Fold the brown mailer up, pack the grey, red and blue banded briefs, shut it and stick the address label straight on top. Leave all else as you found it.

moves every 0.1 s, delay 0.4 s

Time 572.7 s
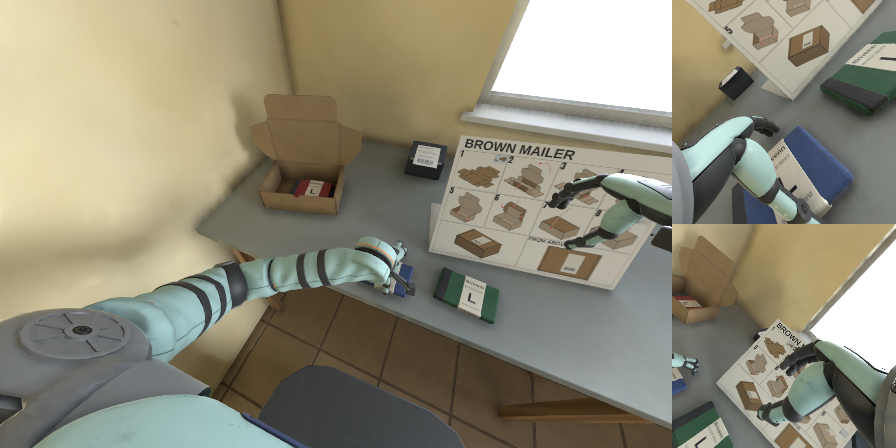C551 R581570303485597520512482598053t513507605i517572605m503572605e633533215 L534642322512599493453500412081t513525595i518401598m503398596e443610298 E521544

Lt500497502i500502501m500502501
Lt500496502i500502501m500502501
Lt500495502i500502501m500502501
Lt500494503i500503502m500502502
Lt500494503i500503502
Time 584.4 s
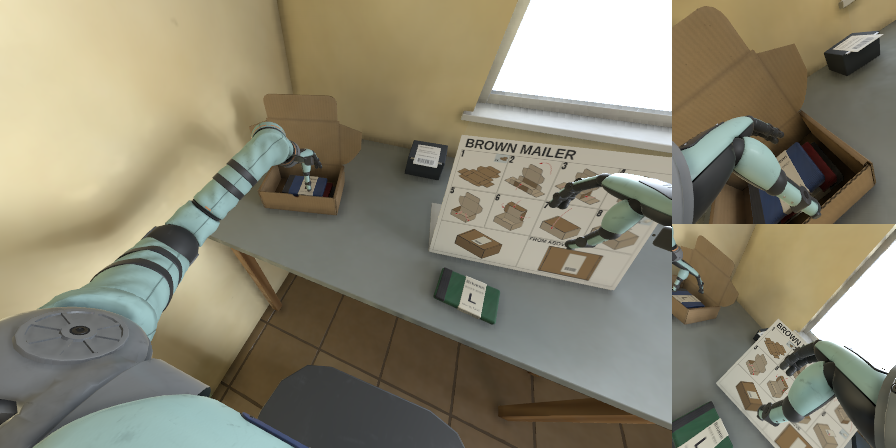C551 R581570303485597520512482598053t513507605i517572605m503572605e633533214 L479615386521598498478503403081t513511603i517411604m503410605e420591307 E521544

L507501480500498497500t500499500i500502500m500502500
L506501480500498497500t500497500i500504500m500505500
L506500480500498496500i500504500
L506501481500499497500i500504500m500505500
L504508488499500498500t499498499i500504500m500505500
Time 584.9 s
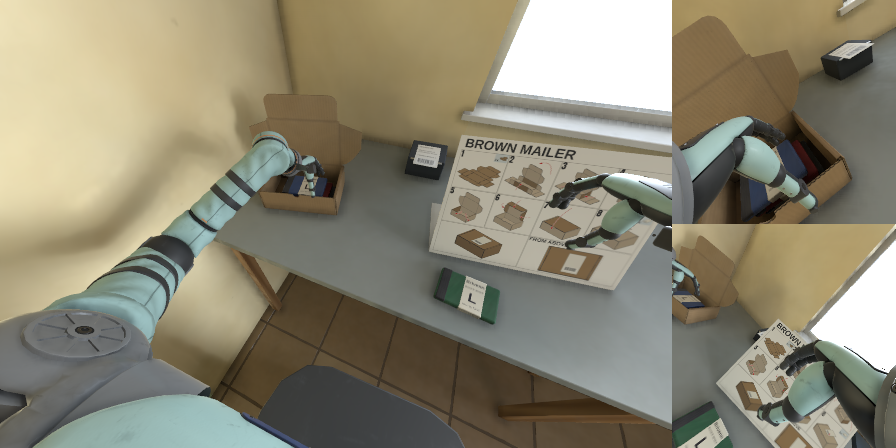C551 R581570303485597520512482598053t513507605i517572605m503572605e633533214 L482616378526597500481505402077t513505604i517416606m503415605e417595303 E521544

L502515496t499497500i500504500m500505500
L502518500t500496500i500504500m500504500
L502518501t500495500i500504500m500505500
L501518500
L500516499t500496500
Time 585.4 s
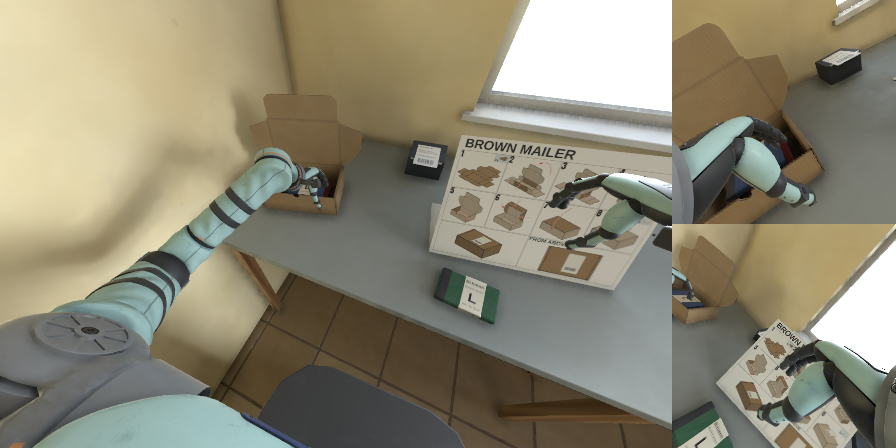C551 R581570303485597520512482598053t513507605i517572605m503572605e633533214 L486618369531595501484506401067t513501605i517422606m503421605e415600298 E521544

L500509499t500492500i500505500m500503500
Lt500499500i500501500m500501500
L500499499t500494500i500504500m500502500
Lt500502500i501498500m500499500
hold
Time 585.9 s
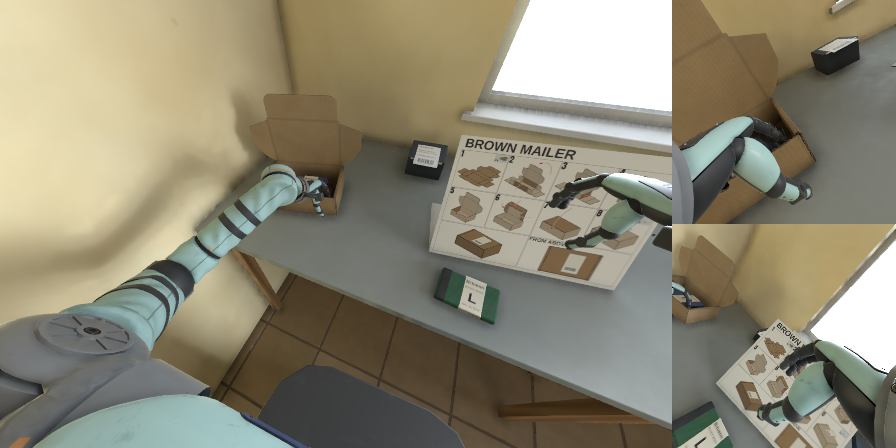C551 R581570303485597520512482598053t513507605i517572605m503572605e633533214 L487628370531595500484505401056t513495605i517427606m503428605e417603295 E521544

L502498498501499500500i500498500
L503498496
L504499494
L505499493
L510498488500499500500
L515498483
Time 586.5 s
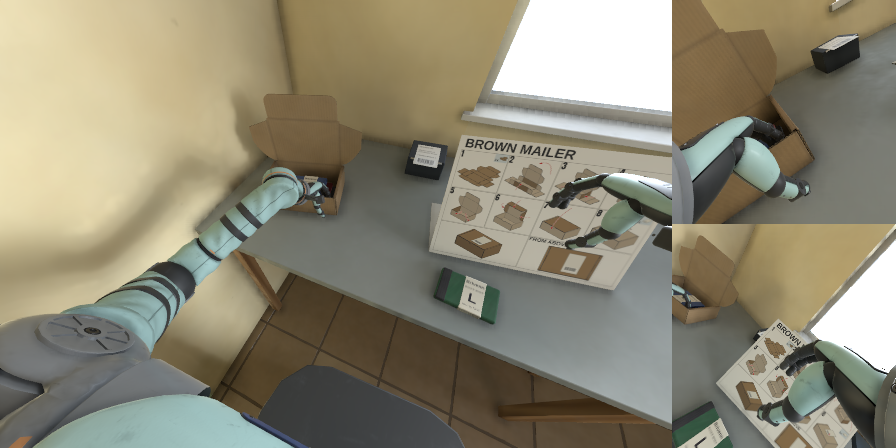C551 R581570303485597520512482598053t513507605i517572605m503572605e633533214 L487629370531595501485506401052t513493605i518428606m503428605e417604295 E521544

L517499480
L518499479500499500500i501500500
L519499480
L519499481499499500500
L519498482499498500500
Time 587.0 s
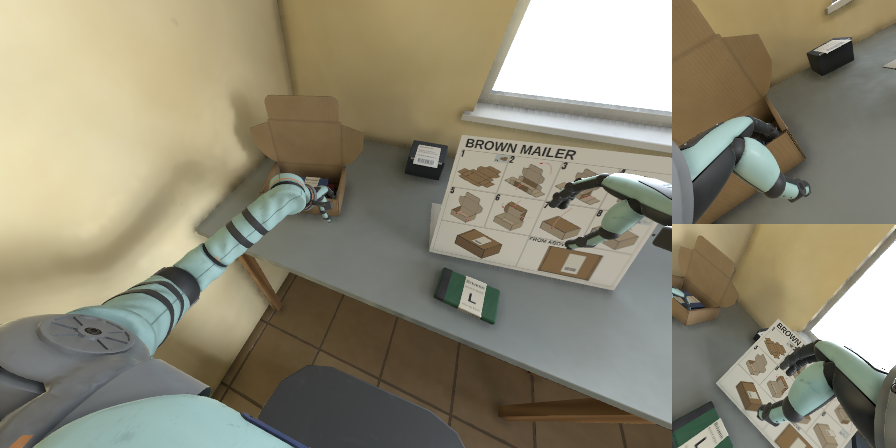C551 R581570303485597520512482598053t513507605i517572605m503572605e633533214 L492629364531595501486506401053t513493605i517428606m503428605e420607293 E521544

L521498483500497500500
L522499485500496500500i500501500
L522499485500496500500
L522499485500496500500i500501499
L521498485500496500500
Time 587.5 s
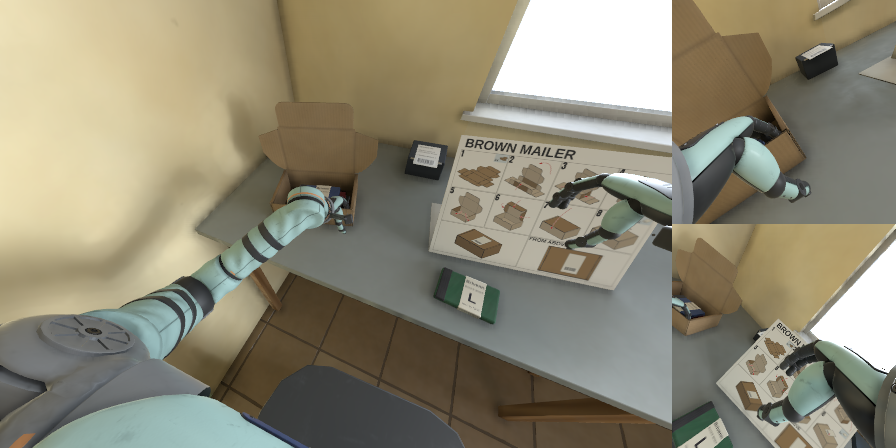C551 R581570303485597520512482598053t513507605i517572605m503572605e633533214 L504629353531595502489506401054t513493605i518427606m503428605e429613290 E521544

L519498483500499500500
L516499480500502500500i501501500
L510499476500505500500
L506499475500508499500e495503495
L505499474500509499500i500501501e492502496
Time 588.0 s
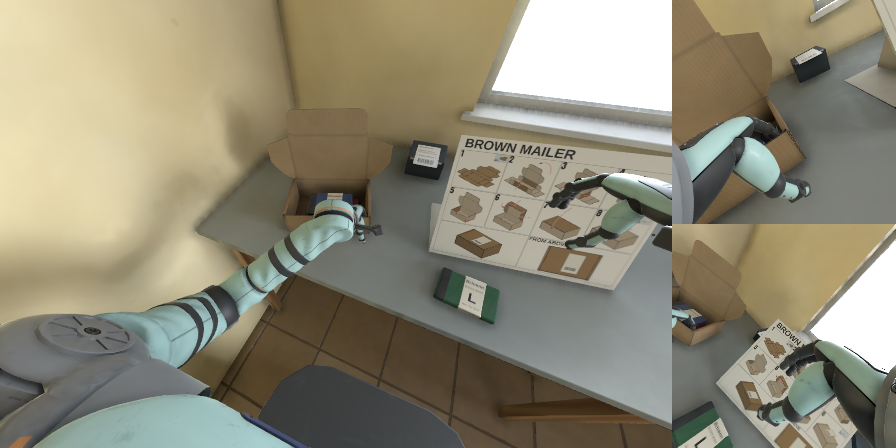C551 R581570303485597520512482598053t513507605i517572605m503572605e633533214 L515630347531595504497505400053t513493605i518428605m503428605e439616288 E521544

L504499476500509500500
L502499485
Li500501500
hold
hold
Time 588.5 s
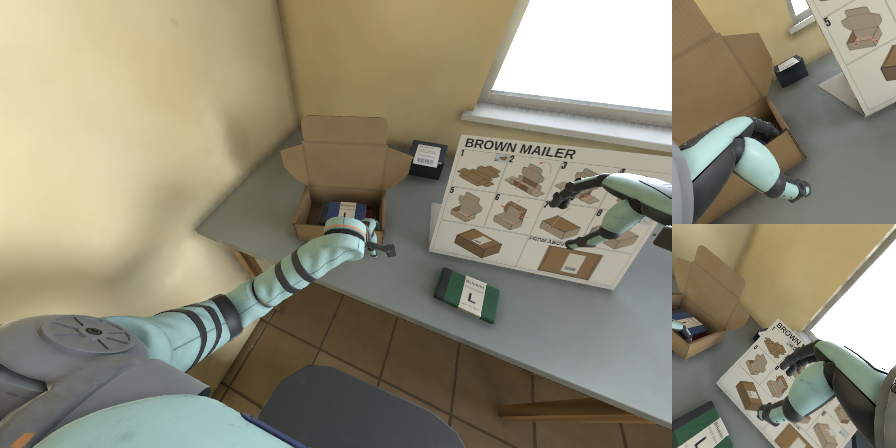C551 R580570303485597520512482598053t513507605i517572605m503572605e633533214 L521629334531595501487506401053t513493605i518428605m503428605e440619284 E521544

hold
hold
L499499499
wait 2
L498499490500504500500
L497499481500507500500
L498498477500508500500i499501500
L498498477500508500500
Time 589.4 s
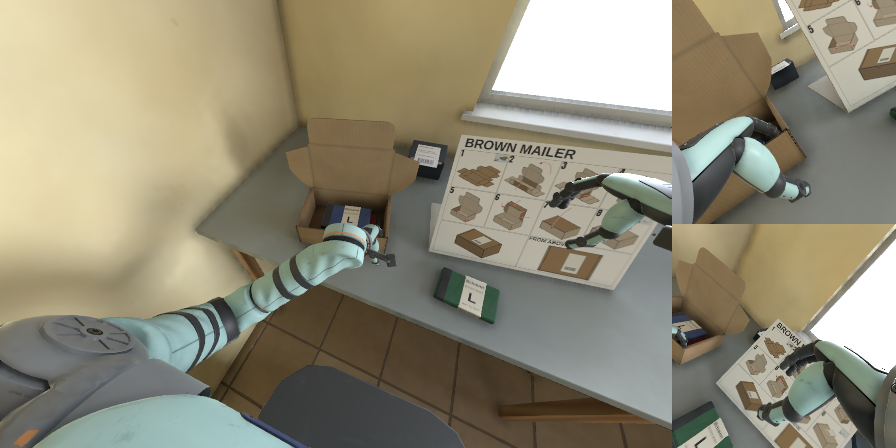C551 R581570303485597520512482598053t513507605i517572605m503572605e633533215 L522630330531595500482506402053t513493605i518428605m503428605e440619283 E521544

L498498477500508500500
L497499478499508500500e490499497
L497499478499508500500e490499498
L498498478500508500500i501500500e491500497
L498498478500508500500e492500496
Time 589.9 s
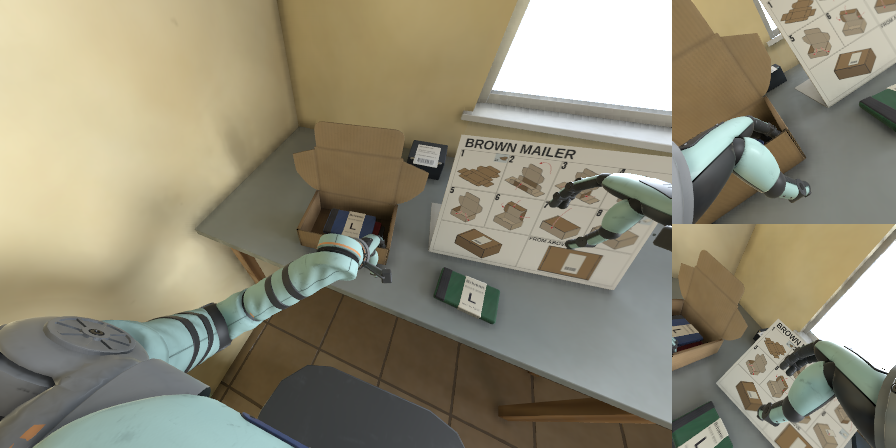C551 R581570303485597520512482598053t513507605i517572605m503572605e633533214 L522630321531595497471506405053t513493605i517428605m503428605e436620280 E521544

L498499479499507500500e493500496
L498499487499504500500i501501500
L499499495
hold
hold
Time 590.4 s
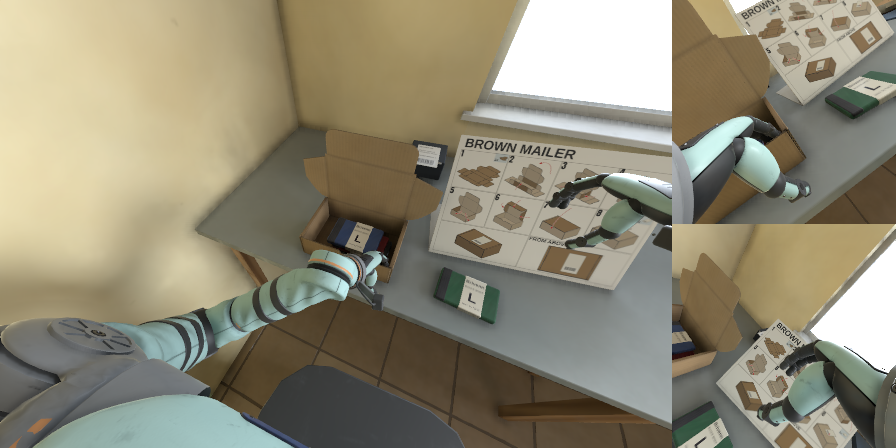C551 R581570303485597520512482598053t513507605i517572605m503572605e633533215 L521630309530595492457506410053t513493605i517428605m503428605e431620277 E521544

L497484509500499499500
L493470518500498499500
L485470523499505498500i499500500
L476476525497514496500t500501500i499499500m500499500
L470481527496520495500
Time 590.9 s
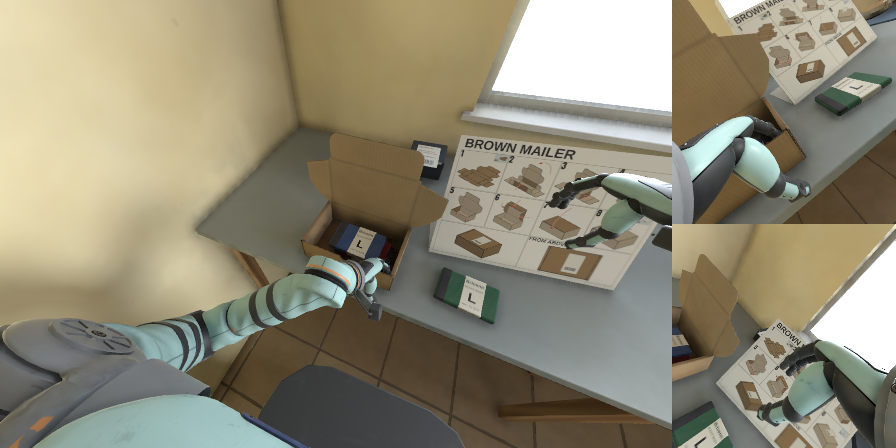C551 R581570303485597520512482598053t513507605i517572605m503572605e633533215 L521629306530595490454505411053t513493605i518428605m503428605e430620277 E521544

L469485526496521494500i500499500
L480490517498513496500
L493495505
hold
hold
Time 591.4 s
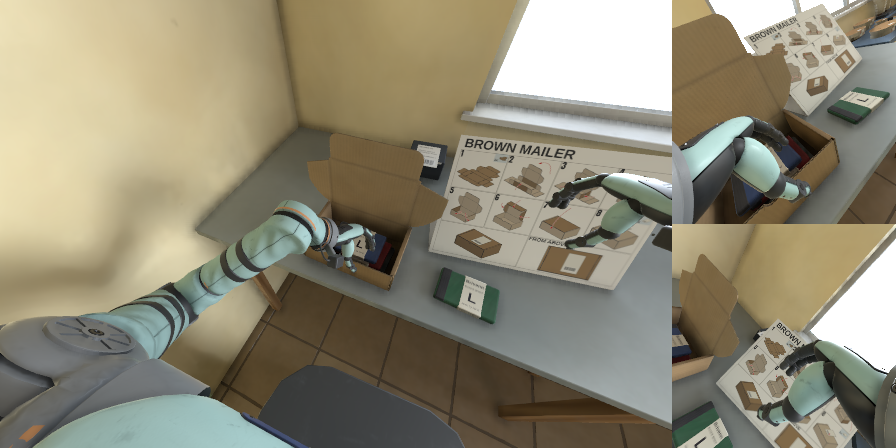C551 R581570303485597520512482598053t513507605i517572605m503572605e633533215 L509616319532592479436505423054t513494605i517428605m503427605e420611287 E521544

hold
hold
R499495499 L499496500500500499500e494489505
R499488498e500499501 L500488499e483464516
R499481498e500496501 L500481499e479445520
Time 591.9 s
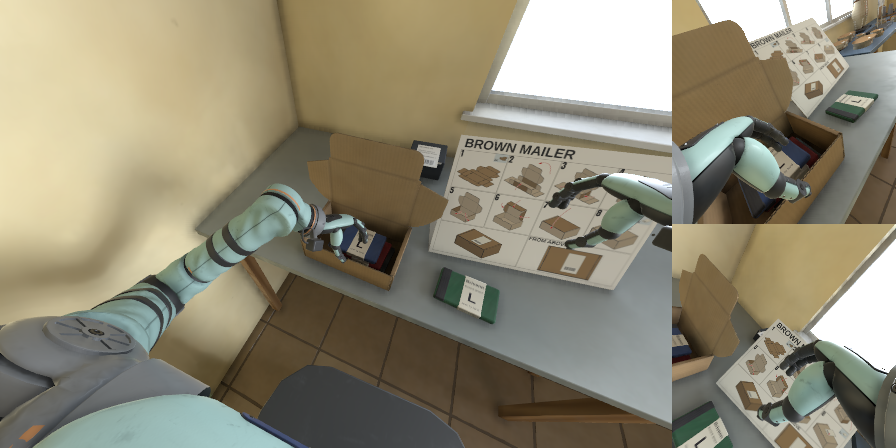C551 R581570303485597520512482598053t513507605i517572605m503572605e633533215 L506614322532591476431505428055t513494605i518427605m503427605e413606290 E521544

R499480498e500492502 L499480499e483442516
R499484499e500494502 L498484499e488450512
Re500501503 Le492465510
R500499501
hold
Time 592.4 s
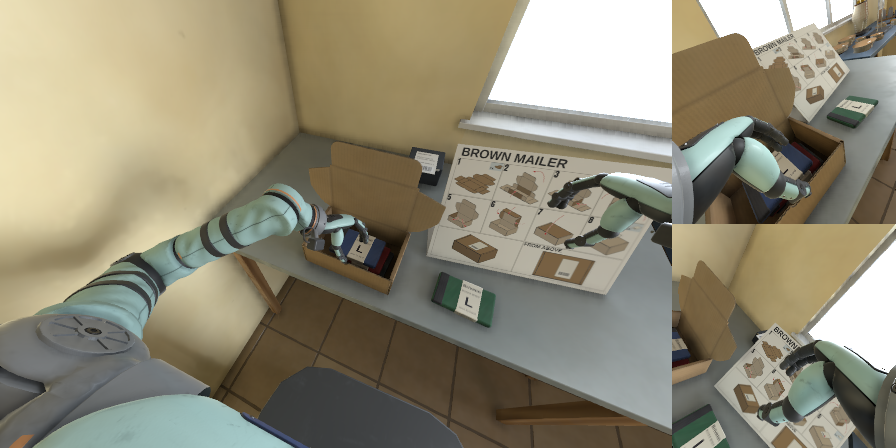C550 R582570305485597520512482598053t513507605i517572605m503572605e634537217 L508614325533591476431506428055t513494605i518427605m503427605e407593299 E521544

Le500497503
hold
hold
L500498498500500500500 B495503505
L500498499 B483509515
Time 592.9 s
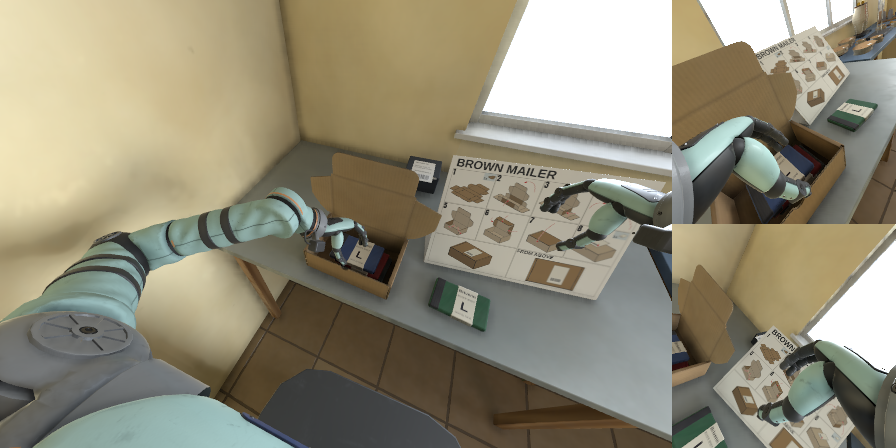C549 R582571307485597520512482598053t513507605i517572605m503572605e635540219 L508616326533591476431506428055t513494605i518427605m503427605e405587303 E521544

B470516526
B461521534
B459522535
B464519531
B475513521
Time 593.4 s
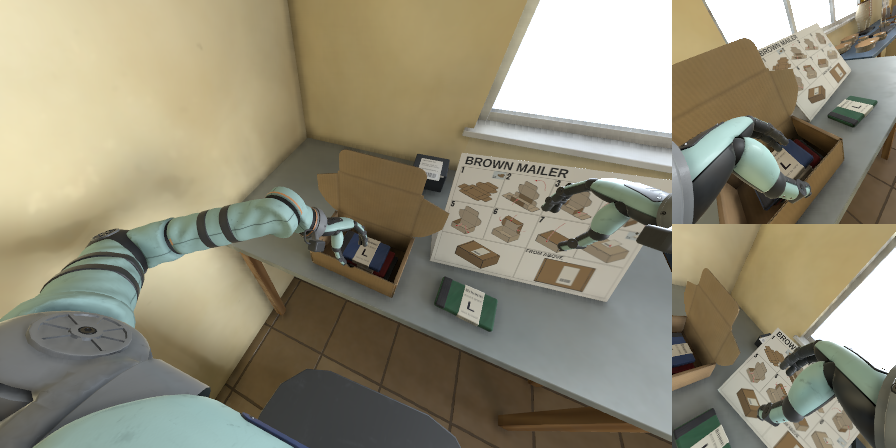C550 R581572306484597520512482598053t513507605i517572605m503572605e632539216 L506615325532591475431505428055t513494605i518427605m503427605e402585301 E521544

B490505509
hold
hold
hold
hold
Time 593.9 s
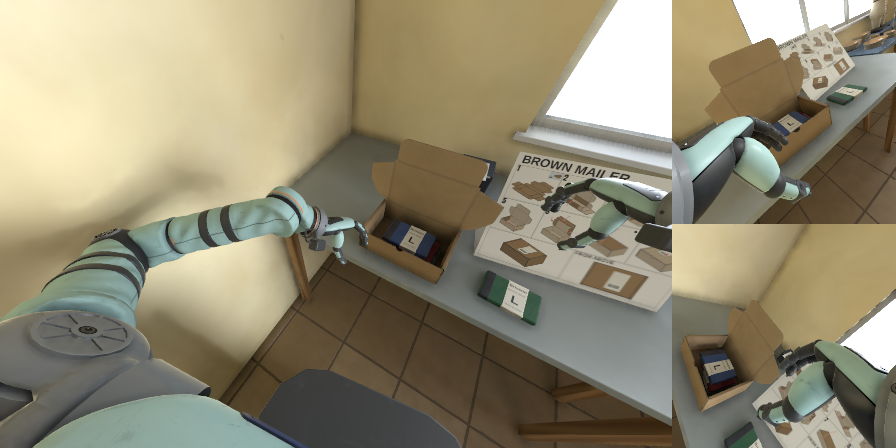C549 R583570308486597521512481597053t513507605i517572605m503572605e639540221 L509615327534591476431507428055t513494605i518427605m503427605e410586307 E521544

hold
hold
hold
hold
hold
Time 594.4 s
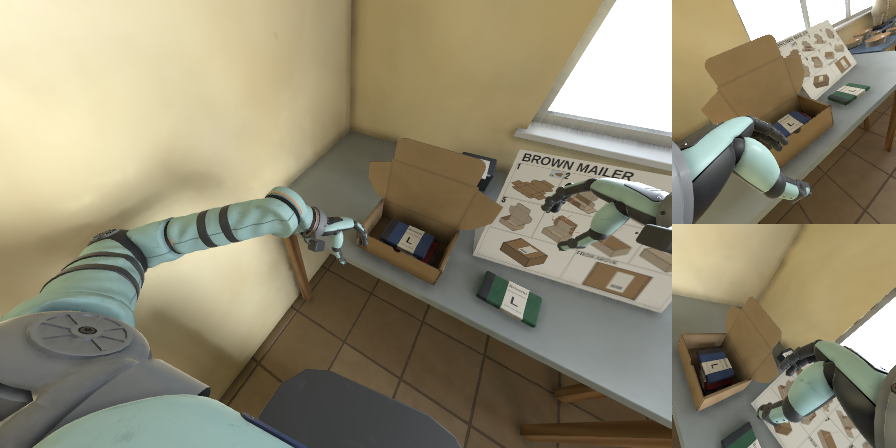C549 R582571307485597520512482598053t513507605i517572605m503572605e634539218 L508615326533591476431506428055t513494605i518427605m503427605e405585303 E521544

Le501504498
Le505518492
Le511533485
Le516539481
Le521539479
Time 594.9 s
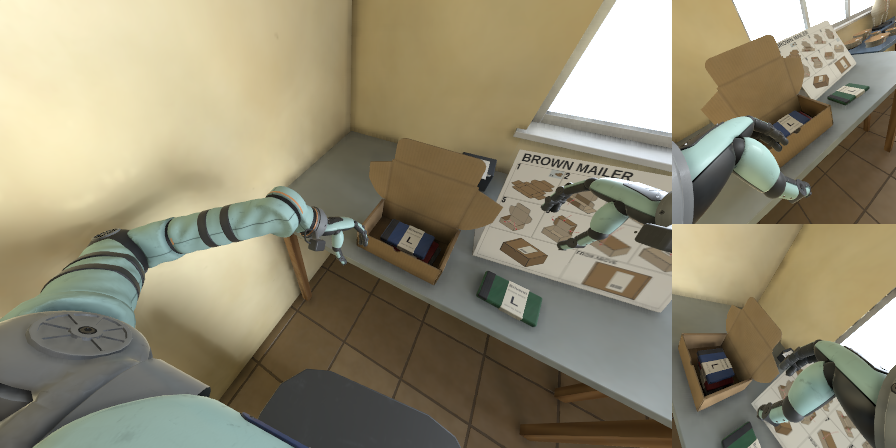C549 R582571307485597520512482598053t513507605i517572605m503572605e634540219 L508615326533591475431505428055t513494605i518427605m503427605e405586303 E521544

Le525537478
Le521527482
hold
hold
hold
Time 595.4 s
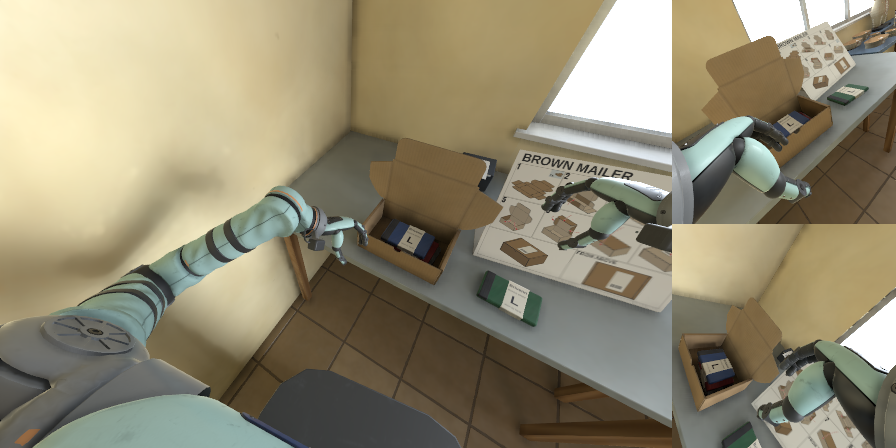C549 R582571307485597520512482598053t513507605i517572605m503572605e635539219 L508615326533591475431506428055t513494605i518427605m503427605e412602295 E521544

hold
R491508516504511504500t500501500i500499500 L512504512499505500500
R482517533507522509500t500508500i500495500m500497500 L524509525498510499500e528499520
R479520541509525511500t500502500i500498500m500498500 L529510532498512498500e534498521
R479518542510524510500t500506500i500496500m500497500 L529510532498512498500e535494521
R479507541508519507500t501517497i500488499m500493499 L528509530499512498500e537491521
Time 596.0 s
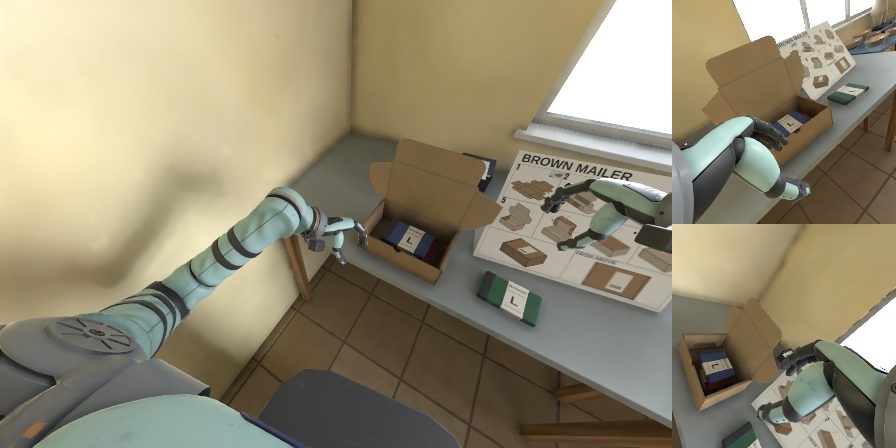C549 R582571307485597520512482598053t513507605i517572605m503572605e635540219 L508615326533591476431506428055t513494605i518427605m503427605e417609291 E521544

R481494541505513503500t500501500i500497500m500496500 L528508528499512498500e540489520
R485481542501506499500 L528510527500510499500
R489471542498501496500t499493501 L528513526500508499500
R490468541497498495500m500499500 L528516525
R491470538498497496500m500499500 L527518522
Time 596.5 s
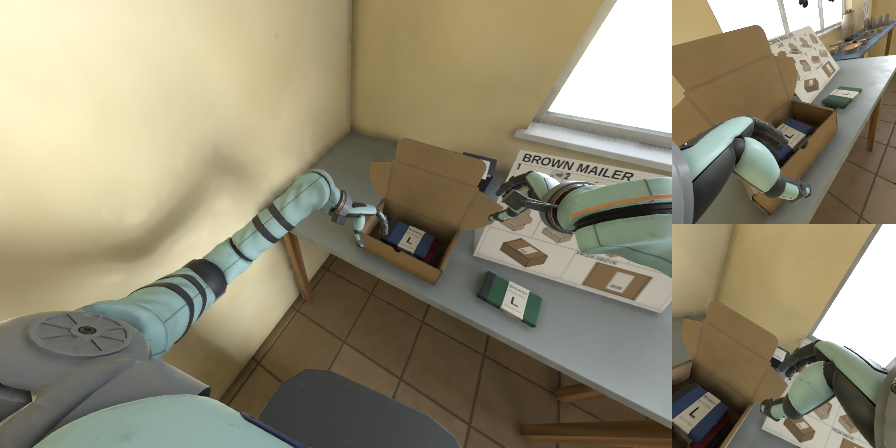C550 R571579328481590540553475581038t513516604i517565605m503568605e627554246 L522621342528589464417504444055t513494605i518427605m503427605e434606302 E521544

R494480523 L519517513
R498491506 L510514504
L506512499
L505511499501500500500
R499499499500500500500 L503507500
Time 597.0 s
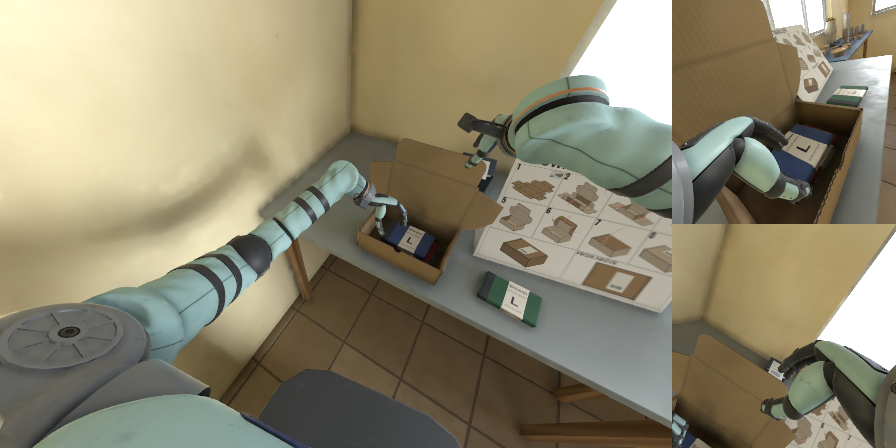C550 R565566353487592537553475581040t512513605i517566605m503565605e611547267 L538631357525588459411505455055t513494605i518427605m503427605e459597310 E521544

R499499500
hold
hold
hold
hold
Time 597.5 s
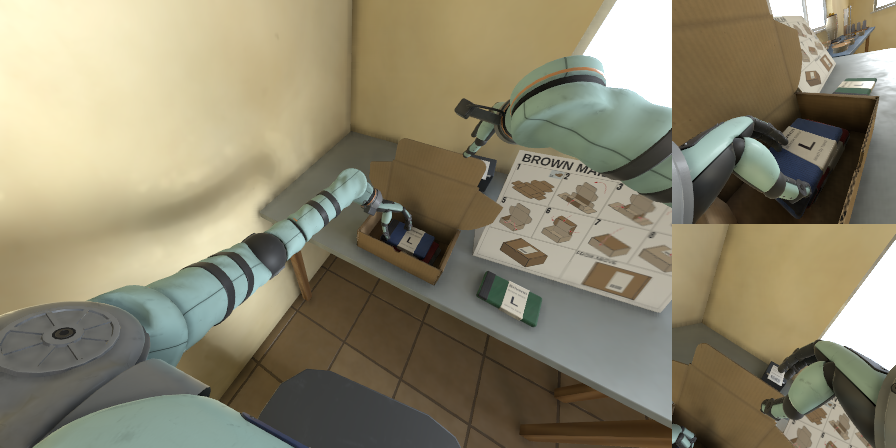C549 R565565354487592538553474581040t512513605i517566605m503565605e611547267 L541637358525588460411505455055t513494605i518427605m504427605e463597310 E521544

hold
R499498500
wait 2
Lm499500500
hold
L500501499
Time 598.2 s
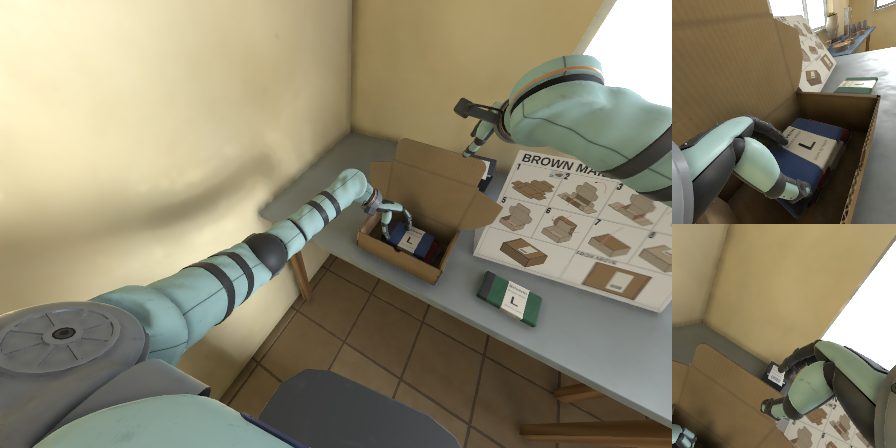C549 R565565354487592538553474581040t512513605i517566605m503565605e611547267 L541637358525588460411505455055t513494605i518427605m504427605e463597310 E521544

L500503499
L499505498m499499501
L499506498
L500507498
L500507498m498499501
L499507498t498500500
L499508498m498499502
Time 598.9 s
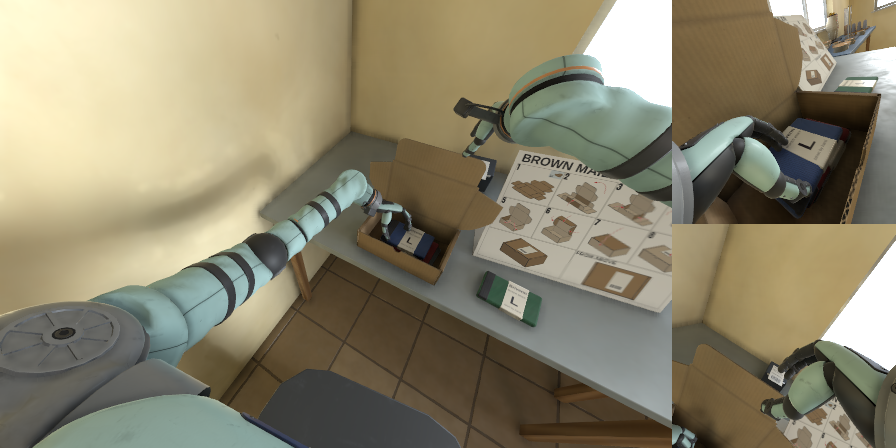C549 R565565354487592538553474581040t512513605i517566605m503565605e611547268 L542638359526588460411506455054t514494605i518427605m504427605e463597310 E521544

hold
L500508498t497500499m497499502
Lt496500499
L499508498m497498502
Lt496499500
R502504510t500501500i500499500m500499500 L499509498t495499500
R506513527500500499500
R507520532t500502500 Lm496497502
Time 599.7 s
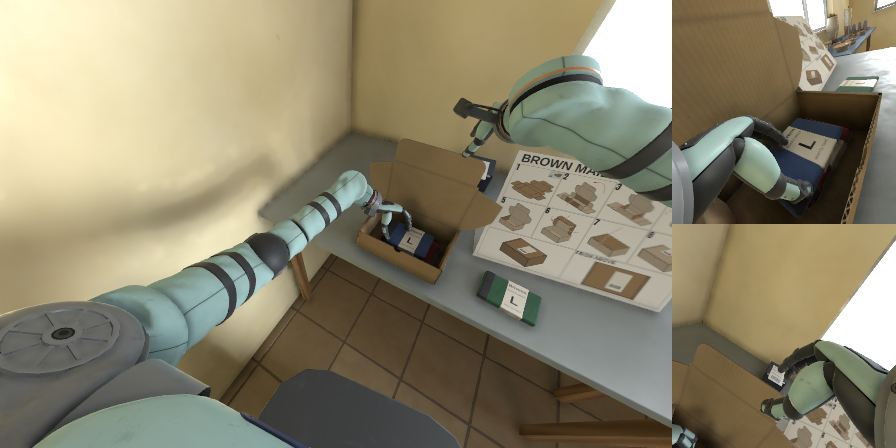C549 R565565354487592538553474581040t512513605i517566605m503565605e611547269 L542639359526588461411507455055t514495604i518427605m504428605e464597311 E521544

R505522524t501510498i500494499m500497499 Lt495499500
R503520513t500502500i500498500m500498500 L499510498
R502518505t500505499i500497500m500498500 Lt494499500
R501517501t501514496i500491498m500495499
R500518501t500502500i500496500m500496500 Lm496497502
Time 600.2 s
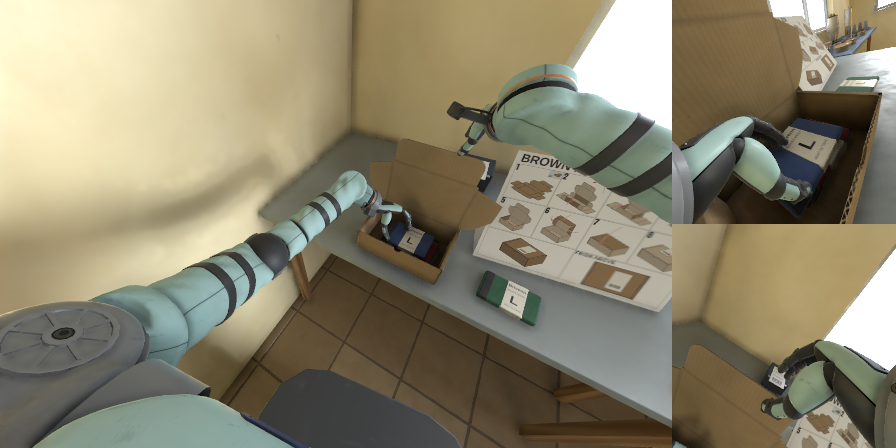C549 R567570363488592537553474581038t513514605i517565605m503564605e607551272 L542639359527588461411507455055t514495604i518427605m504428605e464597311 E521544

R500514502t500507499i500495500m500497500 Lt494499500
Rt502518494i500488497m500493498
Rt500499501i500499500m500499500 Lt493499500
Rt499490502i500505501m500501501
Rt499489504i500505502
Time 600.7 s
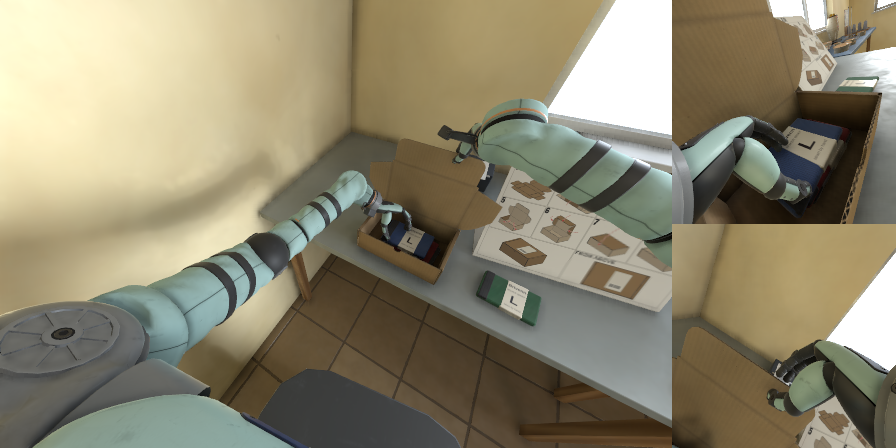C549 R567580367488592538553474581019t513526602i517556604m503559604e606557273 L542639360526588461411507455055t514494604i518427605m504427605e464597311 E521544

Rt499495502i500502501m500499501 L499510498
Rt500501500i500497500m500496500 Lm496497502
Rt501510498i500495499m500497499
Rt500502500i500498500m500498500
Rt500505499i500497500m500498500 Lt493500500
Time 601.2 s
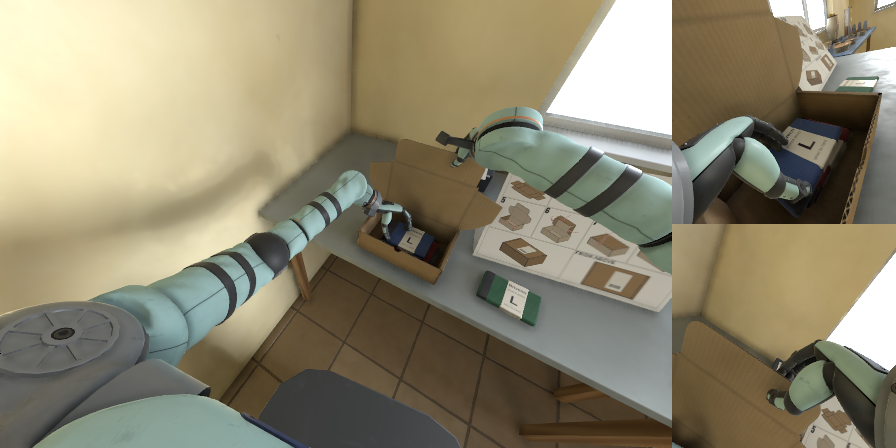C549 R567582367488592538553474581020t513524604i517556605m503557605e606558273 L542639360526588461411507455054t513494605i518427605m503427605e465597311 E521544

Rt501513495i500491497m500495498
Rt500500501i500498500m500497500 Lm497496502
Rt501507498i500495498m500497499
Rt502515494i499490496m500495499 Lt495501499i500501500m498498501
Rt504528484i499481491m501490496 Lt499495500i500504500m500502500
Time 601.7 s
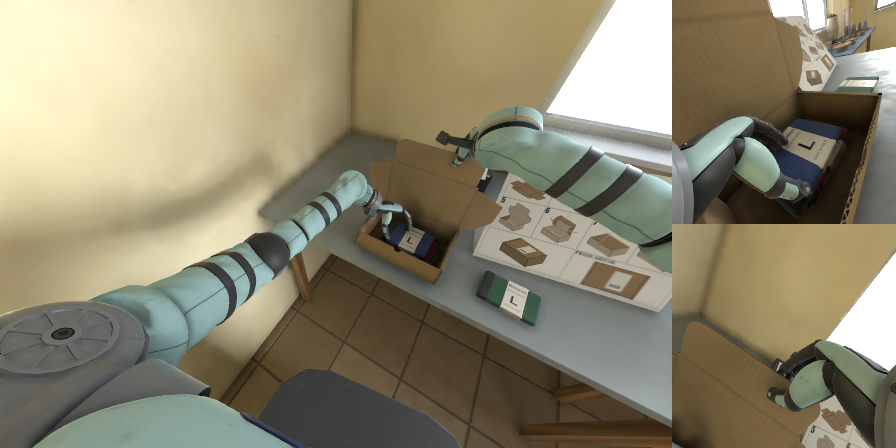C549 R567582367488592538553474581012t513528604i517552605m503554605e606558273 L542639359526588461411507455054t513494605i518427605m503427605e465597311 E521544

Rt503526484i499480490m501491496 Lt500489499i500508500m500504500
R500499500t504527483i499478488m501492496 Lt499487499i500508500
Rt504528482i499476487m500490495 Lt498490499i500503500m499504500
R500499500 Lt498496500i500498500m498503501
Rm500490495 Lt497501500i500496500m498502501
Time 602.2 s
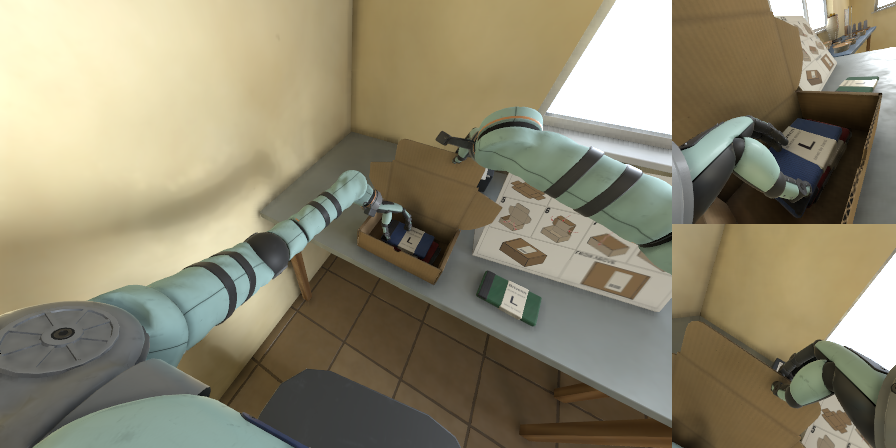C549 R567582367488592538553474581000t514537602i517547604m503547603e606558273 L542639359526588461411506455054t514494605i518429605m504427605e465597311 E521544

Rt504529481 L499509497t497502500i500496500m498501501
Lt497503500i500497500
L499510497t497504500i500497500
hold
Lt497505501
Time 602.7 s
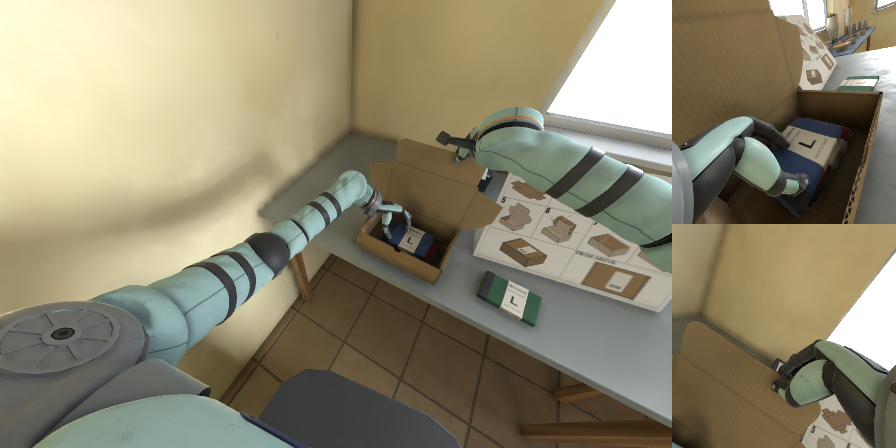C549 R567582366488592538553474581000t514537602i517546604m504546603e606558272 L542639359526588461411506455045t516487604i518432605m505427604e464597311 E521544

Li500499500m498500502
hold
R500500502
Ri499476486 Lt496505500
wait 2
R498501498506501496500
R496502495512501492500
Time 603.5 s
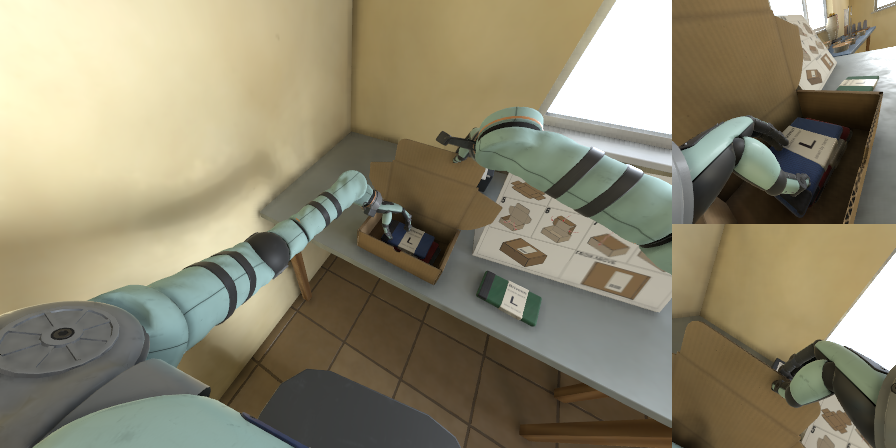C549 R567582367488592538553474581000t514538602i517547604m505546603e606558272 L542639359526588461411506455047t516488605i518429605m505428604e465597311 E521544

R495503494513500490500e504509495
R495503494514500490500t504528482i499475485m500490494e503510496
R495504495514500490500
R495505495514500490500
R495506496514500490500
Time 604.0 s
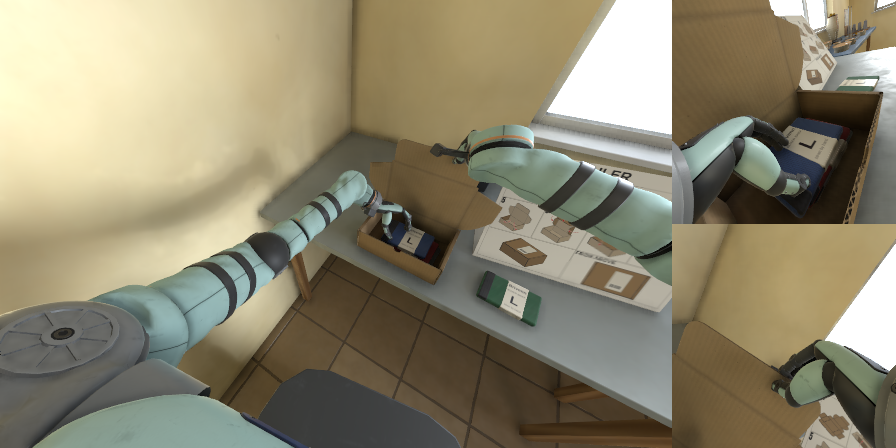C549 R567582366495587549551460576000t514538602i517547604m505547603e606560271 L542639360526588461411506455047t516488604i518428605m505428604e465597311 E521544

R495507496514500490500
R495508496514500490500t502527483m498488494
R496510497514500490500e497514498
R496515497514500490500e495515498
R497521498514500490500t502525484i498472483m503489493e493519497
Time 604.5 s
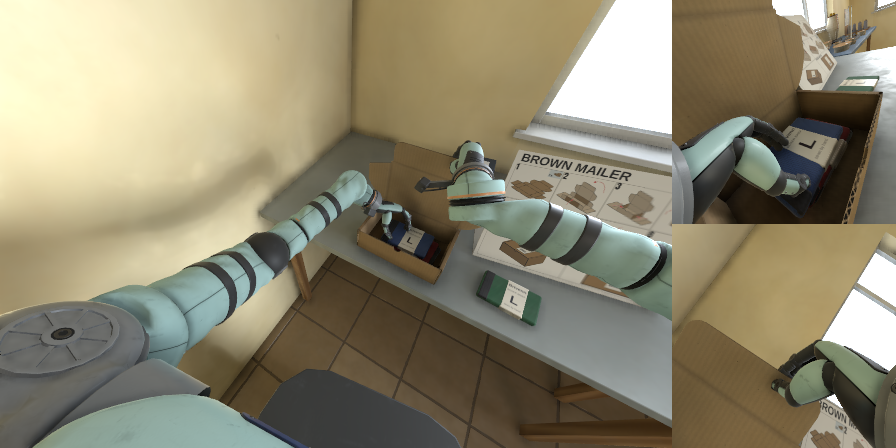C549 R565583363510570570541433562000t515538601i517548605m506547604e607567269 L542639360526588461411506455047t516488604i518428605m505428604e464597311 E521544

R499528501513500490500t504527481i499474486m504489494e491521498
R501532504512500490500e489521499 L499511498
R502531506513500491500e486520500
R503529506513500491500
R503528507512500490500 L499511498
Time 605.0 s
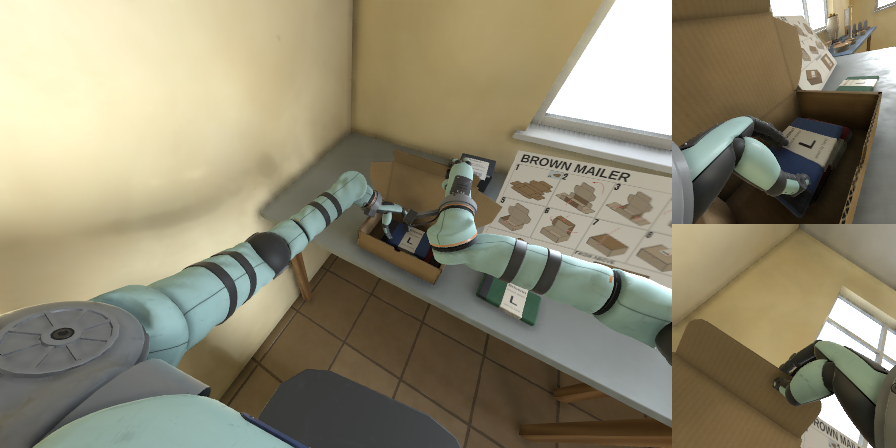C549 R563589361521543588526411537000t515541601i518549605m505549605e605578268 L542639360526588461411507455047t516488604i518428605m505428604e465597312 E521544

R503526507511500492500t503523486i499482491m499490495
R500514502504499497500t502510496i500494498m499496499
R497501497497499501500t501502499i500502500m500499500
R496494495494500504500t501501499i500502500m500499500
R496491495493500505500t501502499
